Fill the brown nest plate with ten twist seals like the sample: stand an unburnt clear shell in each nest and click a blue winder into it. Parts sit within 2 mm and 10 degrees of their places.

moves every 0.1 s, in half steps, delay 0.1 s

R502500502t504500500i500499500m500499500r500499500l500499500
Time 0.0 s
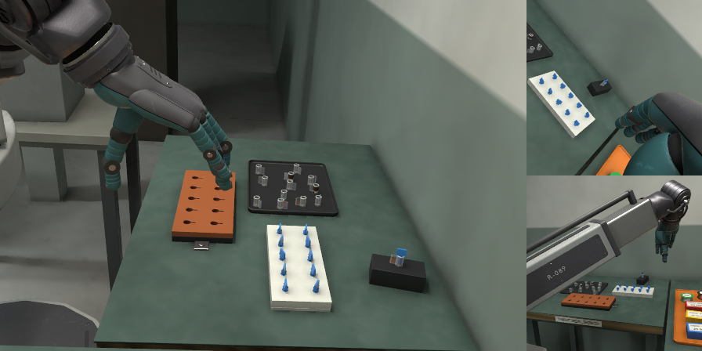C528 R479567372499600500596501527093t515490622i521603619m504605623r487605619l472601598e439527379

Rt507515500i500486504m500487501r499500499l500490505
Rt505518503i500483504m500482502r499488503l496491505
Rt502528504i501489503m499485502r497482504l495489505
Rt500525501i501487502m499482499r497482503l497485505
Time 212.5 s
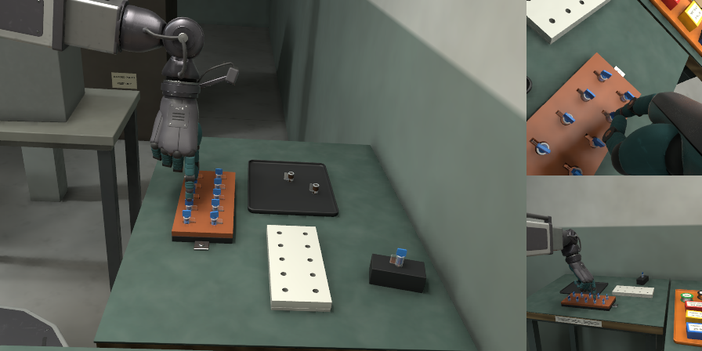C528 R473608455494593535501535406000t533578594i529611616m505529574r492526568l481528564e447548463

R524480501
R544484503
R555496502
R553506502
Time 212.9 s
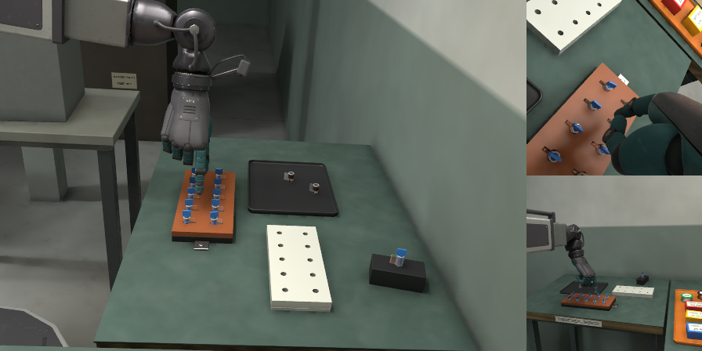C528 R479605455493593537501537407000t533578594i529610616m505529574r492526568l481528564e452545462

R535510501
R512512500
R500512500
R500510502
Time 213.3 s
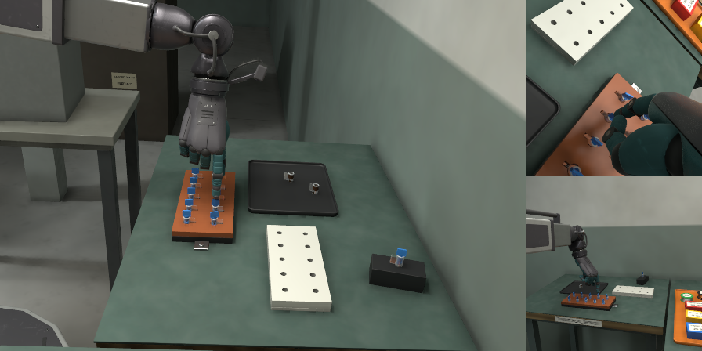C528 R484607455493592537501538407000t533578594i529610616m505529574r492526568l481528564e459546462

R502512502
R502514502
R501518504
R501524504
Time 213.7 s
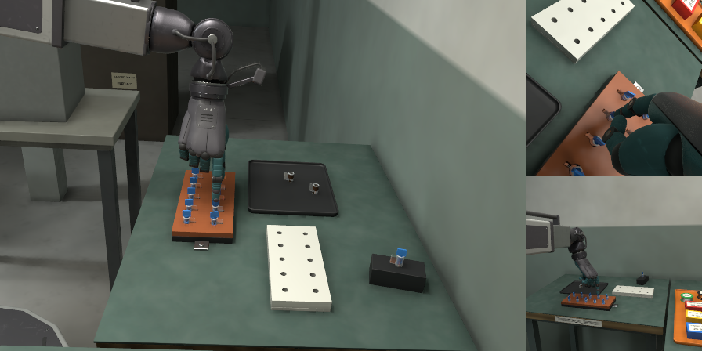C528 R484608456493593536501537407000t533578594i529611616m505529574r492526568l481528564e459548462

R501524504
hold
Ri501499500
hold
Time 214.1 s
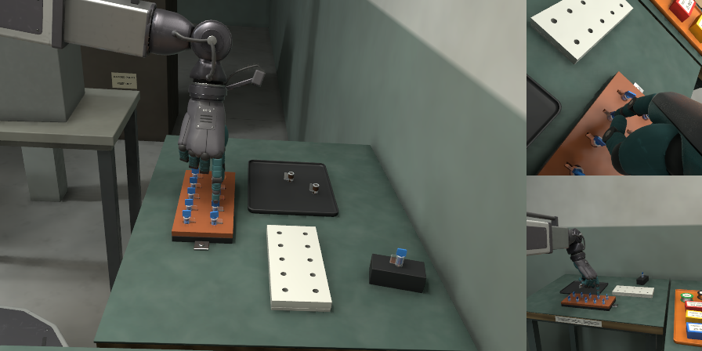C528 R484609456494594534501534406000t533578594i528611615m505529574r492526568l481528564e459549464

Ri501498501
R500508500
R500496498
R502488498i500498501
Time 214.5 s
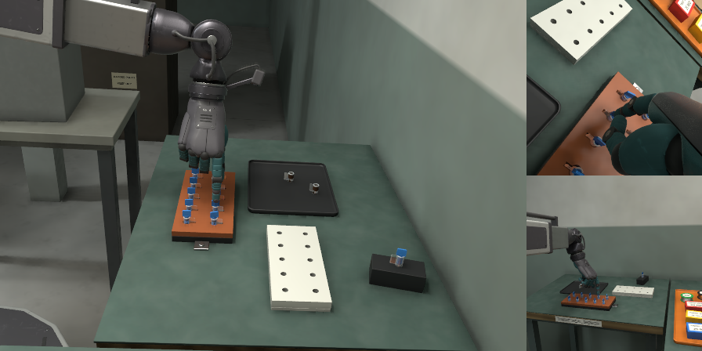C528 R484609456494594534501534406000t533578594i529610615m505529574r492526568l481528564e458549464

R499482496
R480480478
R459484459i500501500
R448496451
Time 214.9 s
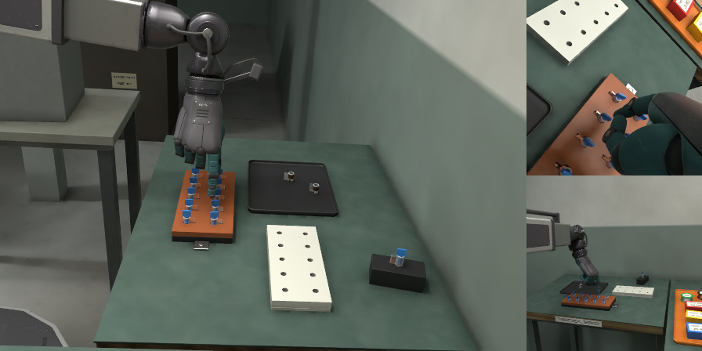C528 R481605453493593537501537407000t533578594i529609616m505529574r492526568l481528564e457546461

R452506454
R471510470
R490512490i500500499
R500512500i500501499
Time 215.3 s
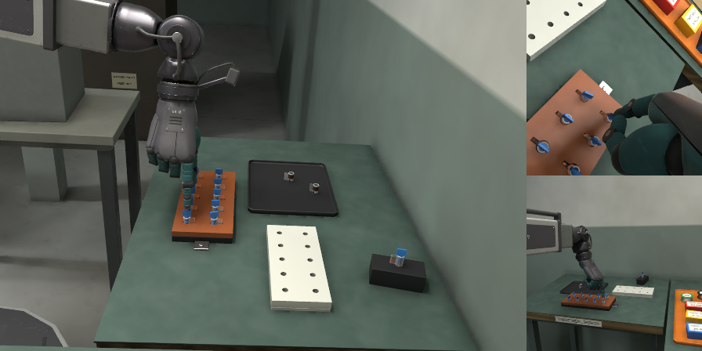C528 R473606445493592538501538407000t533578594i529610616m505529574r492526568l481528564e448546453

R502510502i500500499
R502512502
R502514502
R502518502i499499501
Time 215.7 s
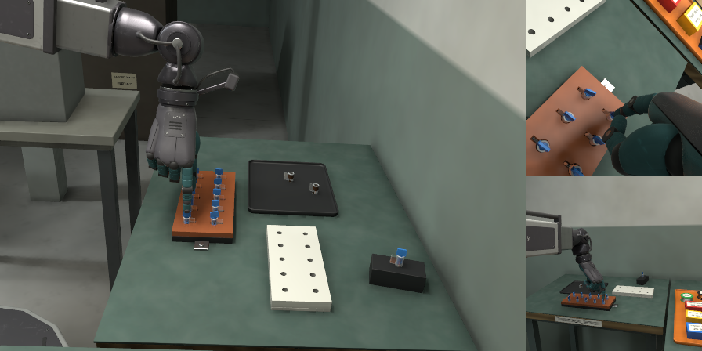C528 R473608445493593537501537407000t533578594i529610615m505529574r492526568l481528564e447547453

R501524504
R501522504
Ri500499501
hold
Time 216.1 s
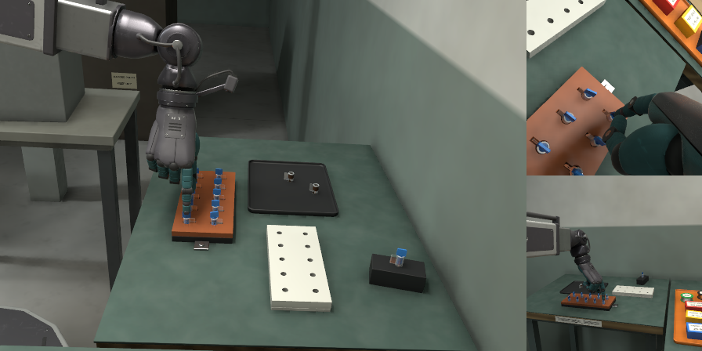C528 R473609445494594534501534406000t533578594i528611615m505529574r492526568l481528564e447549455

R501518504
Ri501499501
R502510500i501498501
R502500498i501499501
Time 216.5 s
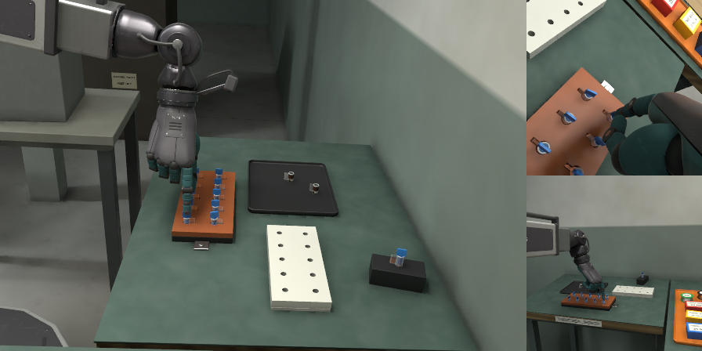C528 R473609445494594533501533406000t533578594i529612615m505529574r492526568l481528564e447549456

R500492498
R501484496i501499500
R505484493502500500500i500498500
R515488487494500499500i500502499
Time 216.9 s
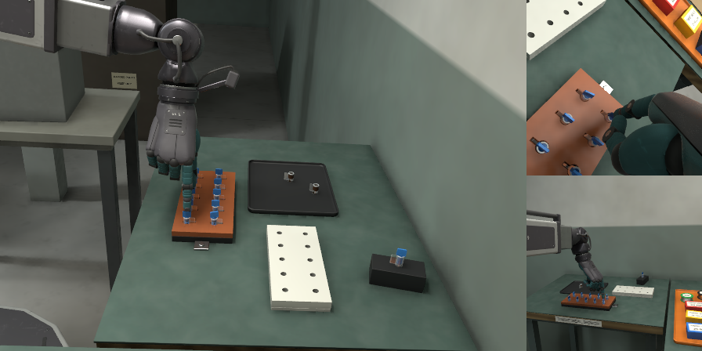C528 R473607445493593536501536407000t533578594i529610616m505529574r492526568l481528564e447547454

R530492473484502497500i499500500
R543490459474502495500
R548492454471502494500i500499500
R545496456471502494500
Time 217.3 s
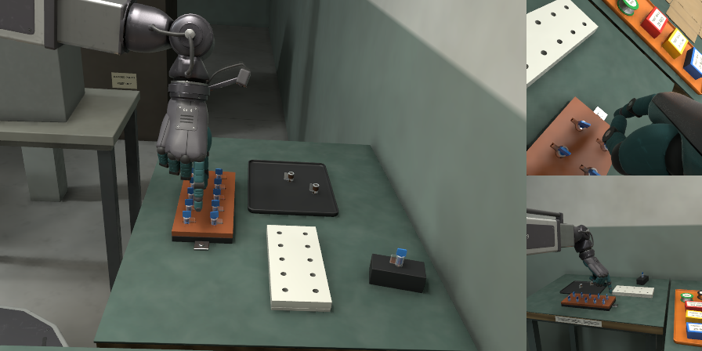C528 R480604438496597524501524403000t533578594i529610616m505529574r492526568l481528564e452546454

R536502464477502493500
R525502476483502495500
R512502488
R505500497496500499500
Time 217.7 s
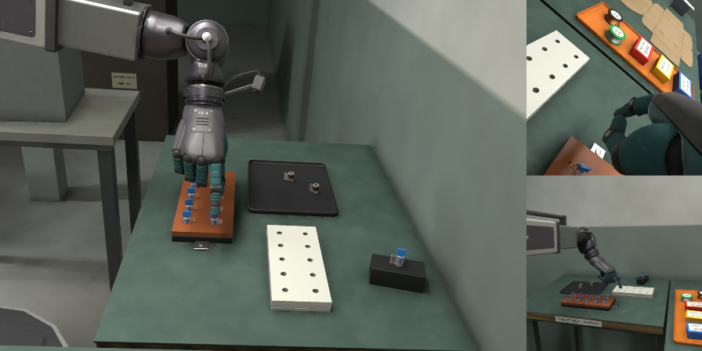C528 R486604431500600509500509400000t533578594i529610616m505529574r492526568l481528564e457548455

hold
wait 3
Rt499499501i499500500
Rt499488512i497499501m500501502r499500501
Rt495462526i492496502m501503506r499501502l501501501
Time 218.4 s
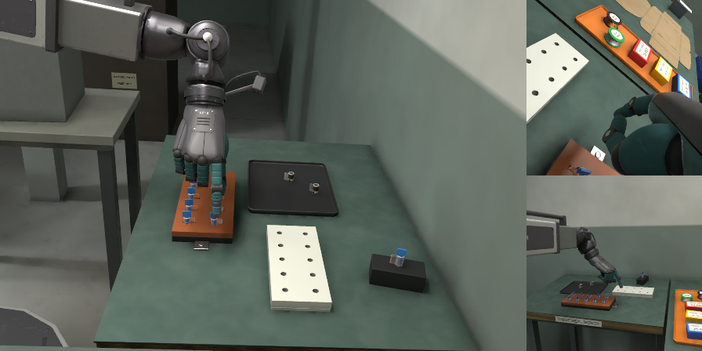C528 R486604430500600508500508400000t533578595i529610616m505529574r492526568l481528564e458548455

Rt489434528i489494502m501505509r499502505l501501502
Rt487433518i490494502m501503508r499504508l501503505
Rt486443504m500504507
Rm500504505r500502504
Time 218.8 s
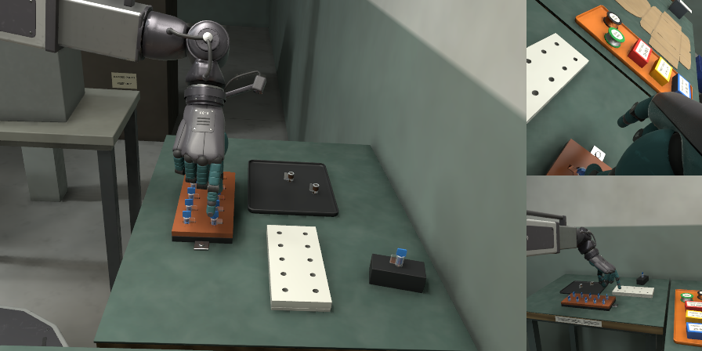C528 R486604430500600508500508400031t524523624i518605618m506533582r492528573l481530566e458548455

Rm500503503r500501502
Rr500501501l501501502
Rt506510500i505493503m499494490r500496492l502498495
Rt505515502i505483504
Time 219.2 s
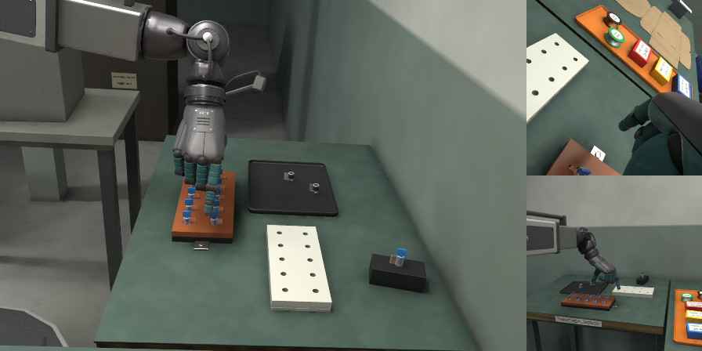C528 R486604430500600508500508400064t515491622i516603618m506536587r491531577l481531570e458548455

Rt504528503i506490503m499495490r500496492
Rt501529501i503491502m500497494
Rt500523500i501493501
Rt500514499
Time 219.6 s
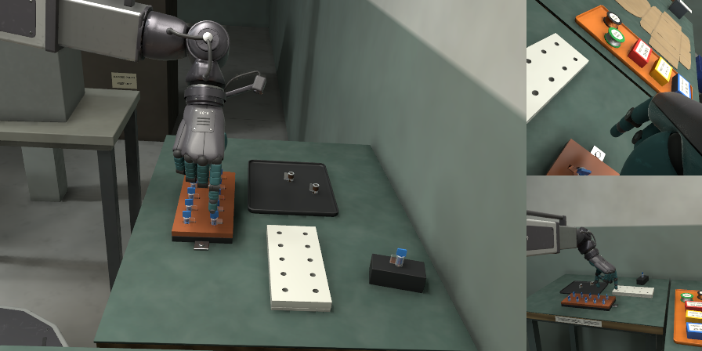C528 R486604430500600508500508400030t520515625i522591622m505530576r492527570l482529564e458548455

Rt501508499i500493501
Rt501506499i500493501
Rt501505498i500493500
Ri499490500
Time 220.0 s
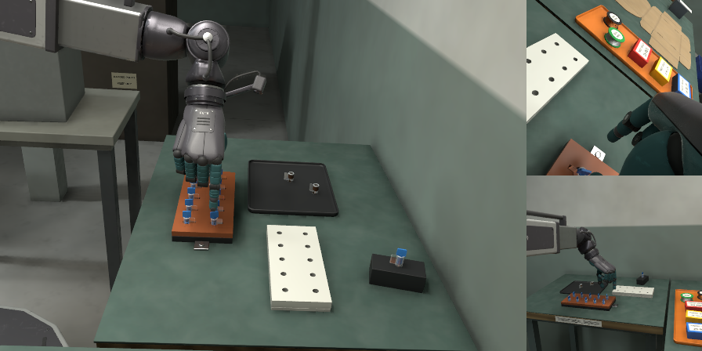C528 R486604430500600508500508400009t521531624i522582624m506529574r492526570l482529564e458548455

Ri499490500
hold
Ri500492499
R502506500i500491499
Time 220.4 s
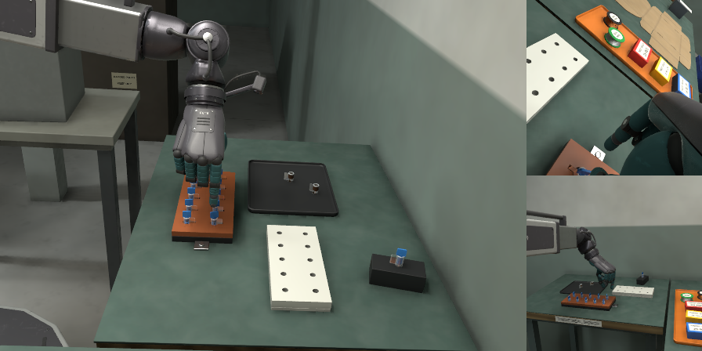C528 R486604430500600508500508400001t521534622i521571624m506529574r492526570l482529564e458548455

R502518500
R500528500
R500532500
R502526500
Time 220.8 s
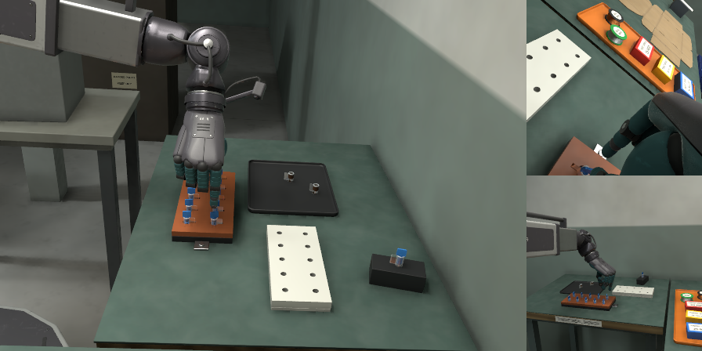C528 R486608430500600508500508400000t521534622i521562623m506529574r492526570l482529564e458551455

hold
R500504500
hold
hold
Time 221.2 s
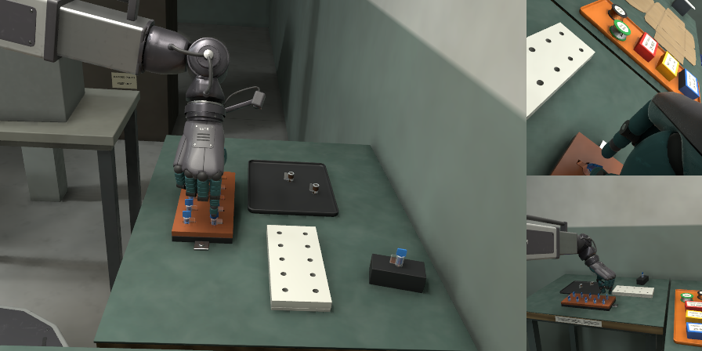C528 R486611430500600508500508400000t521534622i521562623m506529574r492526570l482529564e458554455

R502508498
R502516498
R502518500
R502512500
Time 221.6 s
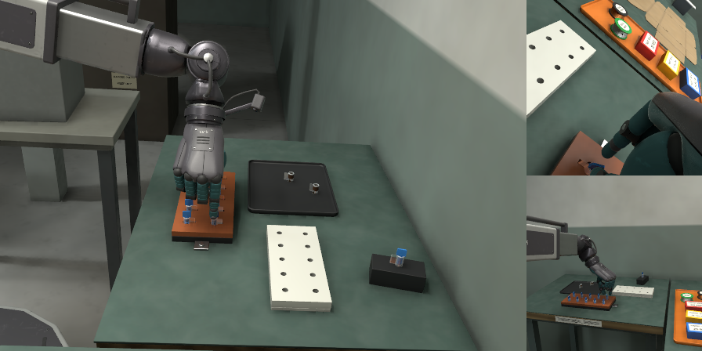C528 R486613430500600508500508400000t521534622i521562623m506529574r492526570l482529564e458555455

R502506500
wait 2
Rt500501501i500498500
hold
Rt500502500
Rt500503500i500498500
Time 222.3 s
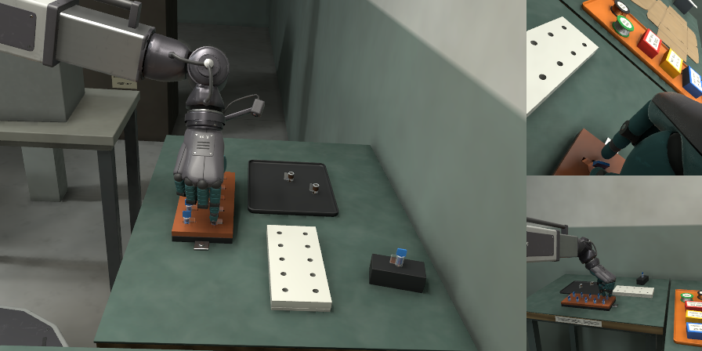C528 R486614430500600508500508400000t521535623i521560622m506529574r492526570l482529564e458557455

Rt500504500
Rt500503500i500498500
Ri500498500
hold
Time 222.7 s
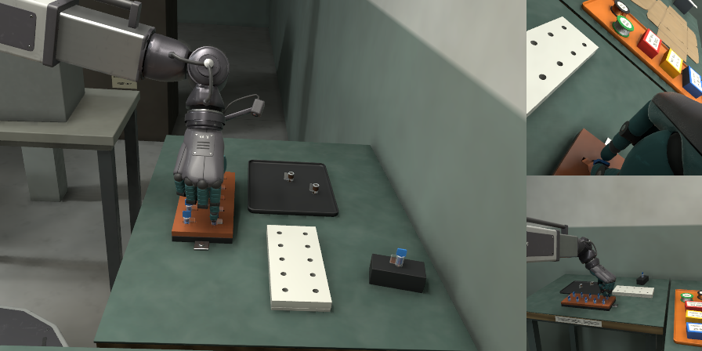C528 R486614430500600508500508400000t522538623i521558622m506529574r492526570l482529564e458557455

Ri500498500
hold
hold
Ri500499500
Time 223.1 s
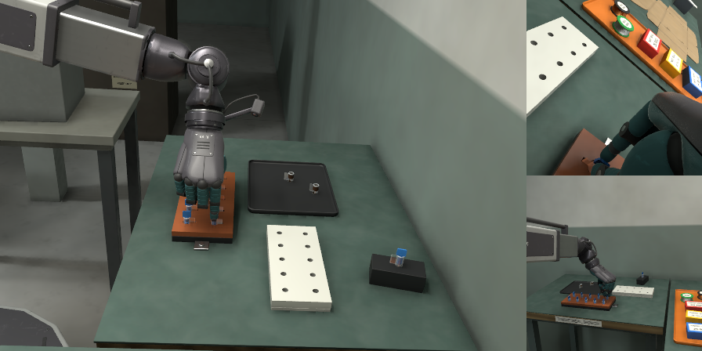C528 R486614430500600508500508400000t522538623i521556621m506529574r492526570l482529564e458557455

Rt500499499i500502500
hold
hold
Rt500498500i500502500
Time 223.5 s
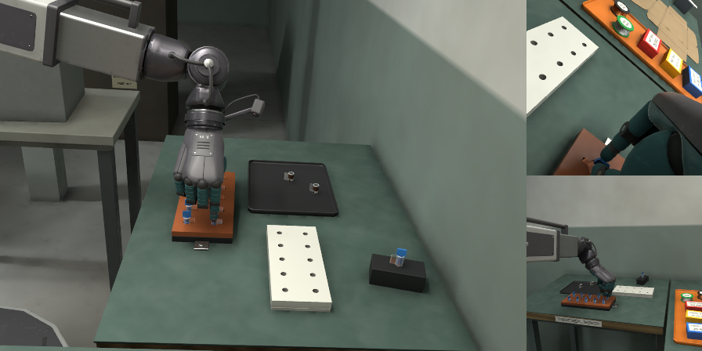C528 R486614430500600508500508400000t522538622i521558622m506529574r492526570l482529564e458557455

Rt500497500
hold
Rt500498500i500502500
hold
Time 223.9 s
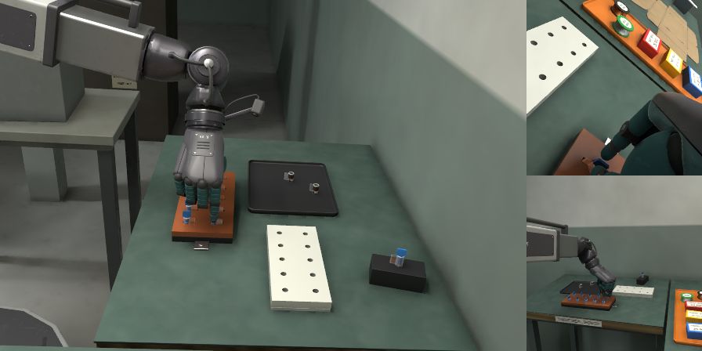C528 R486614430500600508500508400000t521535622i521559622m506529574r492526570l482529564e458557455

hold
Ri500499500
hold
hold
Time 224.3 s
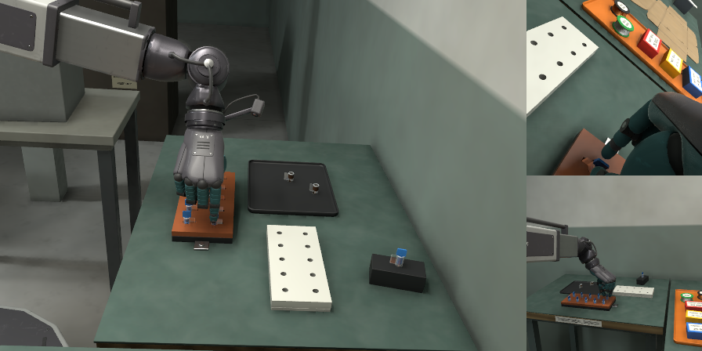C528 R486614430500600508500508400000t521535622i521560622m506529574r492526570l482529564e458557455

hold
R500494500i500502500
R500484500
R502476500
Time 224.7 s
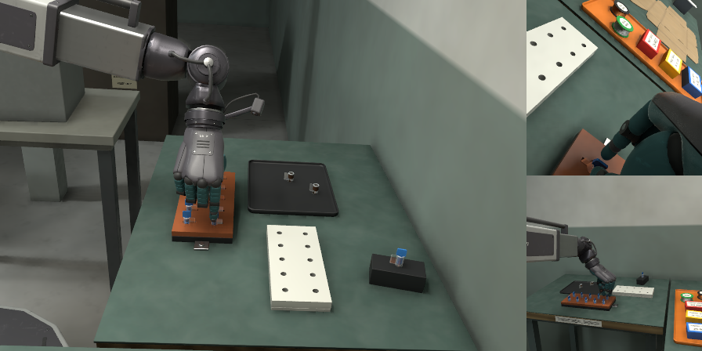C528 R486613430500600508500508400000t521535622i521560622m506529574r492526570l482529564e458556455

R502474500502500500500
R500476510508500502500i500498500
R499480524516498503500
R497478546529498508500i500499500
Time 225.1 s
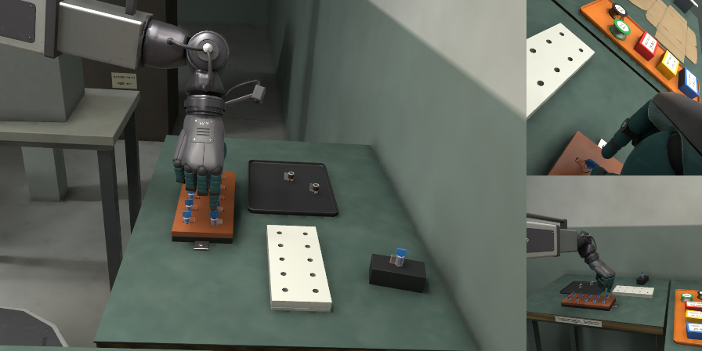C528 R486608432499599512500512401000t521535622i521561622m506529574r492526570l482529564e458552455

R494474562539498510500i500501500
R496478554535498509500
R497488534524498505500
R499494516514498503500
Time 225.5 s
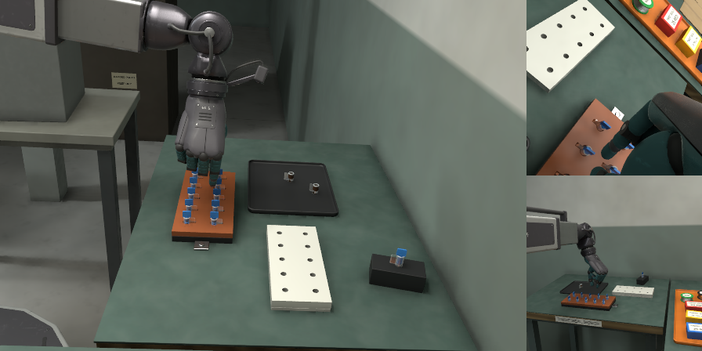C528 R485604444494594534501534406000t521535622i521561622m506529574r492526570l482529564e459544454

hold
hold
hold
Rt504501500i500505501m500500502
Rt524514496i501527501m500504517r500500505l501500502
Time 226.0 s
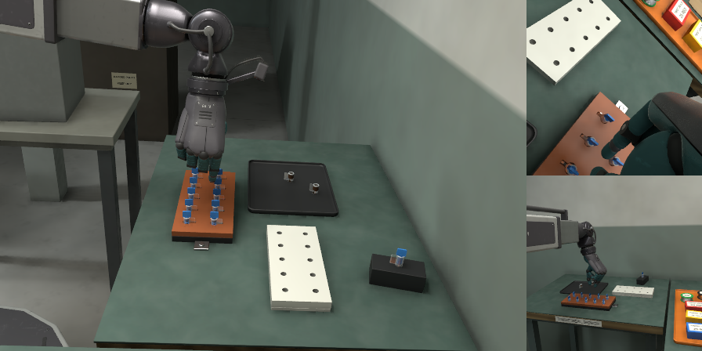C528 R485603445493592538501538408000t521535622i521561622m506529574r492526570l482529564e459543453

Rt541531484i503556490m499542547r497520535l497507519
Rt540547469i505568474m499598538r492569548l488534538
Rt517554458i504554470m499609511r491606522l480574528
Rt496545463r493597490l481580504
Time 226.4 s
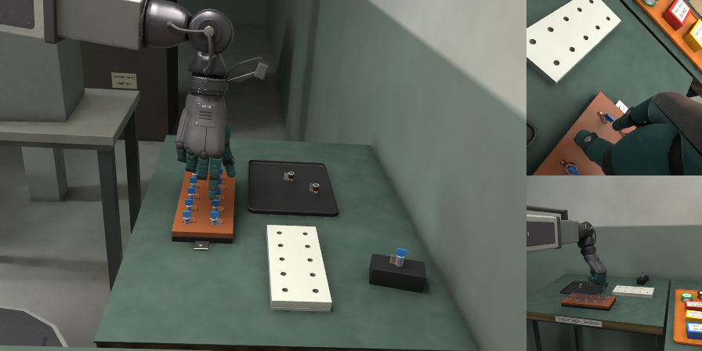C528 R485603445493592538501538408013t561560610i524611616m505564619r489544603l480536583e459543453

Rt488526478m500537477l485557485
Rt493509493i501502498m500512489r500517485
Rt495497506i501493507m500484511r501497503l498505495
Rt494488514i502488512m500429521r503456523l502483511
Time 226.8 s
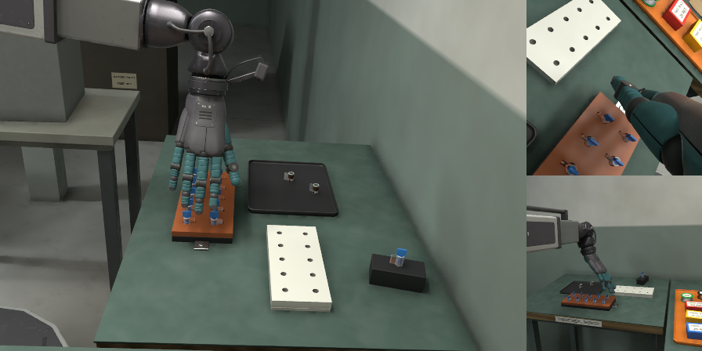C528 R485603445493592538501538408025t558603574i527639594m504646601r482639595l459614587e459543453

Rt485481518i502478518m501393492r506408509l511443514
Rt479480514i502481514m501405464r508398472l520421491
Rt481486508m501447452r507428451l519432468
Rt488493504i500491505
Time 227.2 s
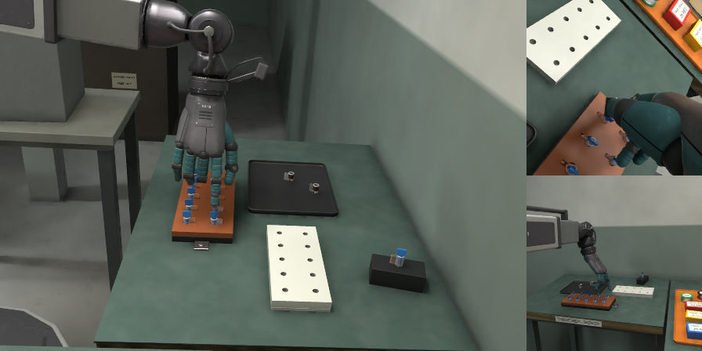C528 R485603445493592538501538408000t544586592i529620611m505545605r488555610l467564602e459543453

Rt496497501m500496488l507491483
Rt499498500m500499495r500499495l502499497
R502504500l501499497
R502510500i500499500l501499497
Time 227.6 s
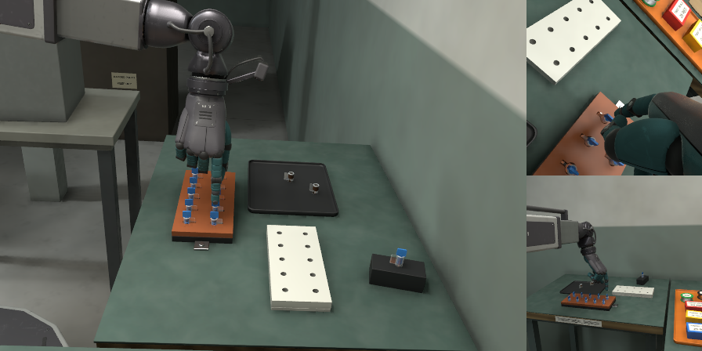C528 R485603445493592538501538408000t533579595i529611616m505529576r492526569l481529569e459543453

R502512500
R500512500l502500498
R500510500
R502512500
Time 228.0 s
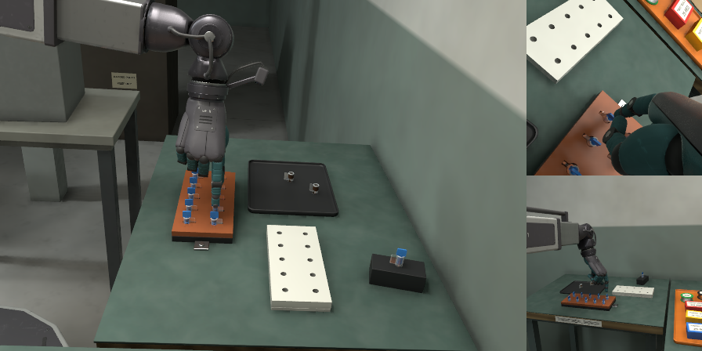C528 R485605445493592538501538408000t533578595i529610616m505529574r492526568l481528567e459545453

R502512500
R502510500
R500510502
R502512502
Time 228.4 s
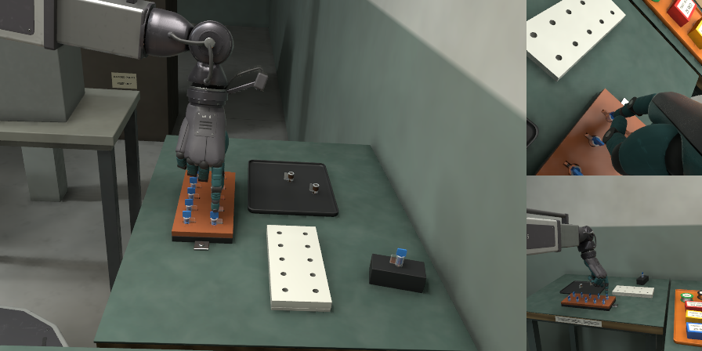C528 R485607445493592538501538408000t533578595i529610616m505529574r492526568l481528566e459547453

R502516502
R501522504
R501524504
R501522504504500503500
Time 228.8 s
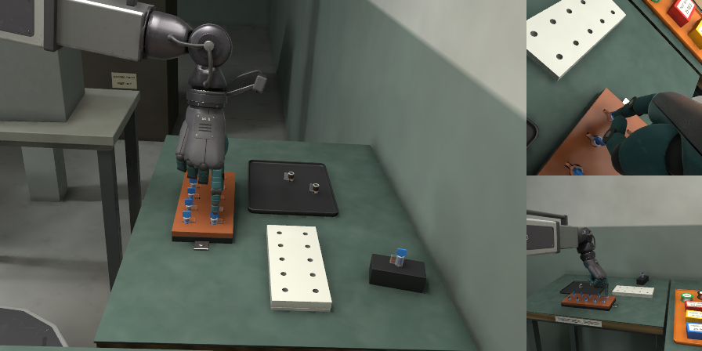C528 R485609446494593536501536407000t533578595i529610616m505529574r492526568l481528566e459549454

hold
hold
hold
R500508500
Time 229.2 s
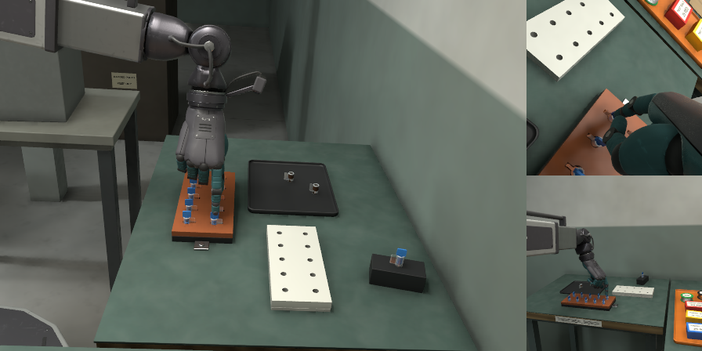C528 R485609446494594533502534406000t533578595i529610615m505529574r492526568l481528566e459549456

R500498498
R500488498
R500480498
R498472500
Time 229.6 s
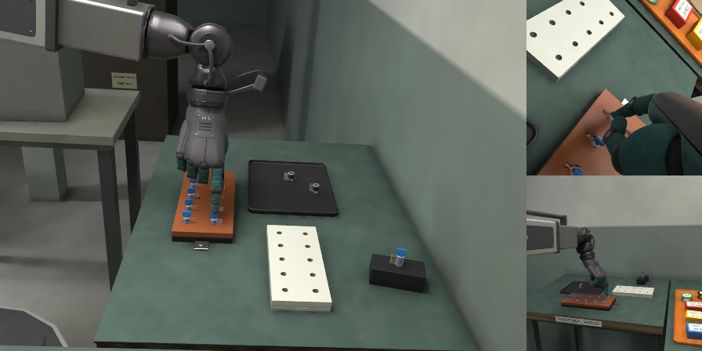C528 R485608446493593535501536407000t533578595i529610615m505529574r492526568l481528566e459548455

R493466505
R481458513
R469454521
R458456528
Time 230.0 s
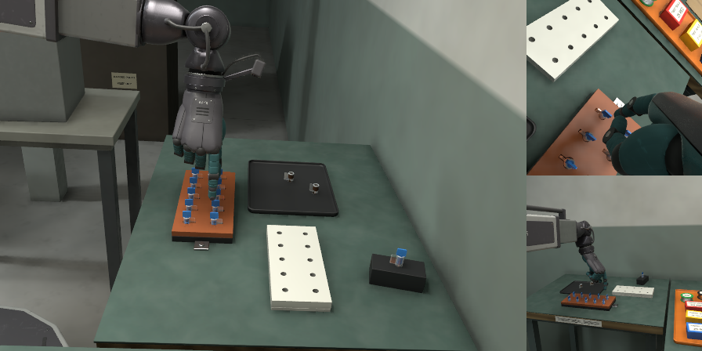C528 R483601447493593537501537407000t533578595i529610616m505529574r492526568l481528566e457541455

R453460534
R457470530
R469480522
R484492511
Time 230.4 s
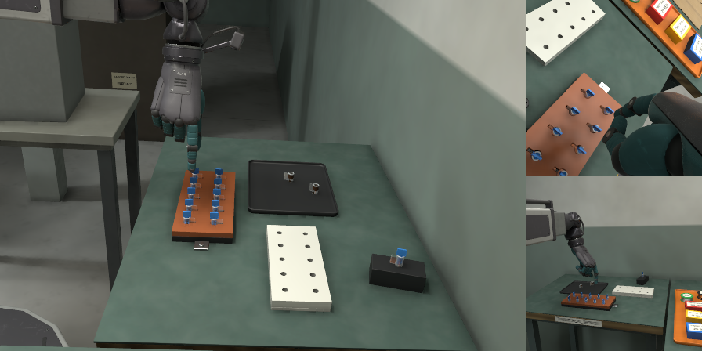C528 R473592453493593537501537407000t533578595i529610616m505529574r492526568l481528566e447534460

hold
hold
hold
hold
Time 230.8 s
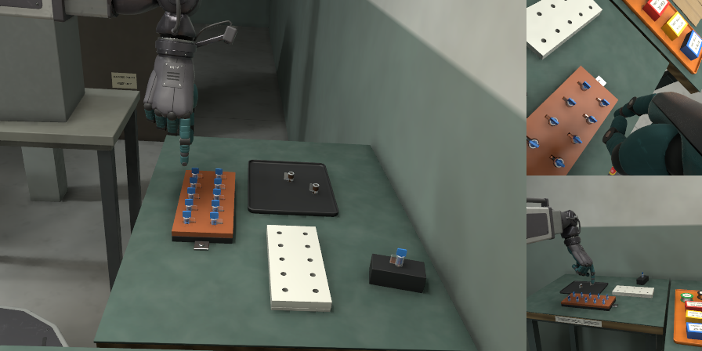C528 R471591455493592537501538407000t533578595i529610616m505529574r492526568l481528566e445533461

R502500500t500493507i499499501m500501505r500500501
Rt497469523i496497502m500508523r499501515l500501505
Rt491442529i494495503m499535544r497521542l498509523
Rt486430522i494494502m499566543r494558552l492538539
Rt487443509i496496502r497573536l491564530
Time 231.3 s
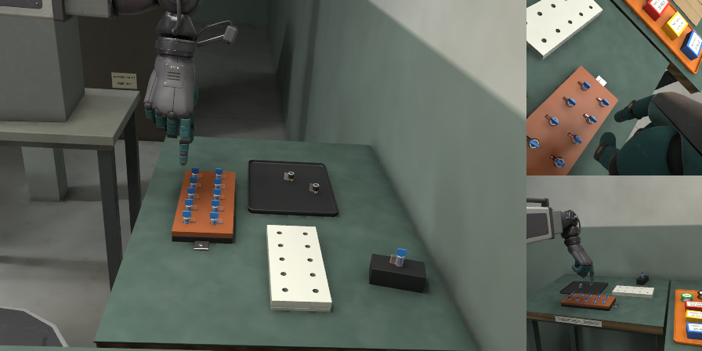C528 R471591455493592537501538407004t530553615i525608617m505537597r491528584l481529573e445533461

Rt489461499m499545508r499555514l493560513
Rm500521499r501529499l499537497
Rm500511499r500513497l501514495
Rl500509496
